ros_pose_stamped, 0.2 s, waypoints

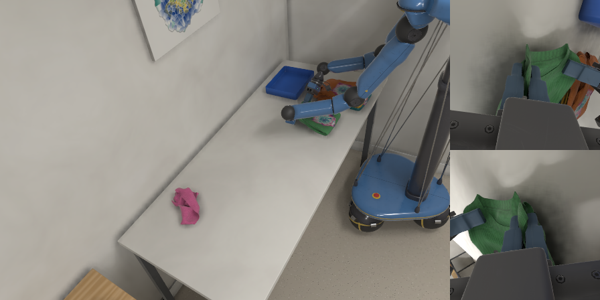R 565 119 845, 20 69 -69, -3 -70 -71, 8. L 569 250 845, 16 -71 -69, 0 -70 72, 9. Base. Camera -90 1655 2086, 49 -55 -68, -83 -53 -16
right_pose: {position: {x: 0.5645, y: 0.1192, z: 0.8447}, orientation: {x: -0.919, y: 0.053, z: -0.086, w: 0.381}}
right_gripper: {position: 0.0081}
left_pose: {position: {x: 0.5695, y: 0.2500, z: 0.8454}, orientation: {x: 0.918, y: 0.030, z: 0.077, w: 0.389}}
left_gripper: {position: 0.0093}
base: {forward: 0.0000, left: 0.0000, turn_left: 0.000}

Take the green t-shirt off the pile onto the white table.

right_pose: {position: {x: 0.5720, y: 0.1182, z: 0.8345}, orientation: {x: -0.921, y: 0.059, z: -0.071, w: 0.380}}
right_gripper: {position: 0.0050}
left_pose: {position: {x: 0.5770, y: 0.2504, z: 0.8351}, orientation: {x: 0.919, y: 0.039, z: 0.068, w: 0.386}}
left_gripper: {position: 0.0000}
base: {forward: 0.0000, left: -0.0001, turn_left: 0.000}
